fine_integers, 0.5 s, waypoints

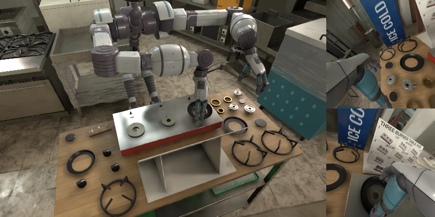R 726 167 121, -6 3 -100, 86 -50 -7, 99, tips 21 -2 153, 34 115 154, 9 120 155. L 687 492 157, -1 0 -100, -97 -25 1, 113, tips 22 8 154, 34 -125 155, 9 -125 154. Base. Camera 1336 -237 817, -68 22 -70, 33 94 -2
72592,16671,12112,-26764,-15338,537,9946,2111,-223,15309,3414,11537,15443,931,11990,15456,68663,49226,15697,24741,-19217,-77,11252,2157,821,15351,3363,-12465,15468,886,-12477,15443,0,0,0

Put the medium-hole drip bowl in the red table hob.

72112,16859,11063,-27022,-15465,618,8488,2189,1263,15447,3366,10785,15504,891,11243,15482,68644,49230,15704,24741,-19218,-80,11237,2148,828,15363,3391,-12485,15472,896,-12506,15448,2,-12,0
